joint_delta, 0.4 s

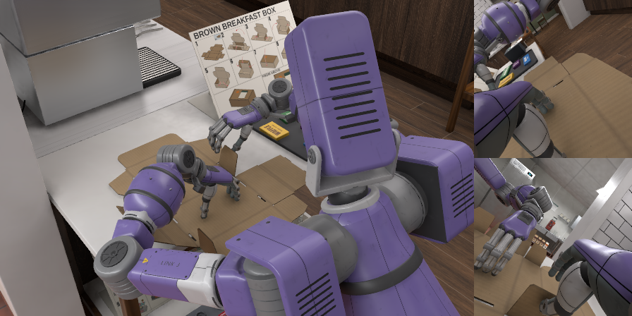R joints 100 38 -61 62 133 -67 -75, 619 -108 936, 8 52 -85, 12 84 53, 40, tips 15 19 125, 21 74 125, 4 74 125, -12 75 122. L joints 99 32 -68 97 91 -68 -31, 500 0 876, 1 -1 -100, -3 100 -2, 88, tips 15 5 125, 21 -98 125, 4 -97 125, -13 -98 122. Torso joints 353. Base. Camera -320 569 1783, 63 -48 -60, -62 -79 -2

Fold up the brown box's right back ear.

R509454466509462540528498t500502500i500500500m500500500r500500500 L504500481493503509497501t500499500i500501500m499497502r500500500 B500500500
